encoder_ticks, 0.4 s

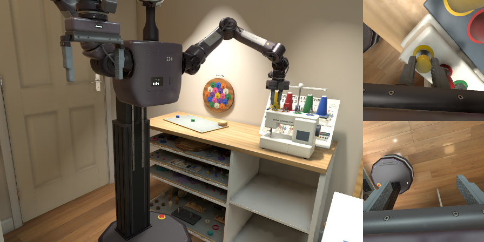R joints -2 143 5 96 -84 53 103, 399 -433 1201, 0 0 -100, 0 -100 0, 110. L joints -11 131 -26 86 -51 42 55, 372 617 1018, 0 0 -100, 66 75 0, 25. Torso joints 716. Base. Camera 959 -711 1251, -68 69 -25, 71 71 3
2026,3679,2107,3142,1095,2652,3219,110,1918,3538,1757,3030,1462,2530,2673,25,716,0,0,2048

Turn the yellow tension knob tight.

2028,3676,2107,3146,1097,2649,3221,110,1886,3598,1702,3053,1588,2568,2190,22,718,0,0,2048
